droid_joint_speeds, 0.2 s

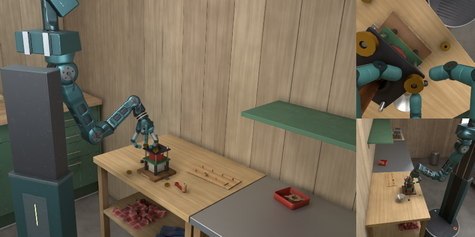R joints 29 16 106 -40 -104 -123, 385 -252 999, 0 -1 -100, 23 97 -1, 44, tips 0 -31 136, 26 15 136, -26 15 136. Torso joints 802. Base. Camera -1236 -938 1766, 90 28 -33, 31 -95 2

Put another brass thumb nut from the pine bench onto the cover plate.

[0.01, 0.03, 0.04, -0.01, -0.05, -0.05, 0.69, 0.000, 0.000, 0.000, 0.000, 0.000, 0.000, 0.000, 0.000, 0.000, 0.000, 0.000, 0.000, 0.00]
